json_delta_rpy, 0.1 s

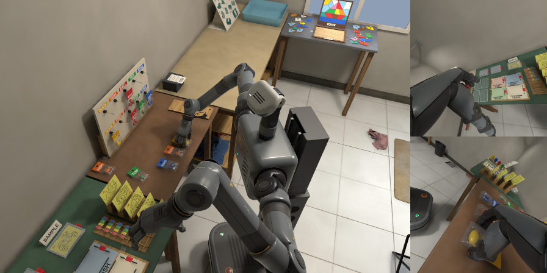R 327 -449 801, 0 0 -100, 58 82 0, 54, tips 17 11 123, 27 81 125, 6 81 125, -16 81 121. L 467 387 1355, 0 0 -100, -100 0 0, 96, tips 17 13 122, 29 -106 123, 6 -107 125, -18 -107 121. Base. Camera 414 777 2098, -11 -69 -71, -99 15 1

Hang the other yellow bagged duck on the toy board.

{"right": {"position": {"x": -0.3, "y": 0.4, "z": 5.0}, "grip": 0.40}}
